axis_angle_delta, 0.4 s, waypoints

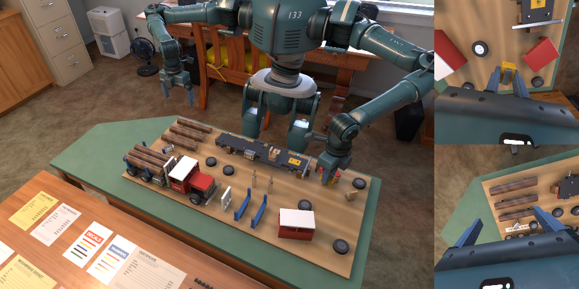R 375 -298 188, 0 0 -100, 0 100 0, 110. L 455 326 114, 0 0 -100, -94 34 0, 25. Base. Camera 1116 342 845, -61 -39 -69, -49 87 -6

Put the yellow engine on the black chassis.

right position: 0.0 0.0 0.0
left position: -5.9 -10.3 -0.6; rotation: -0.01 0.02 1.00 16.1; gripper: 1.3
base: 0.0 0.0 0.0
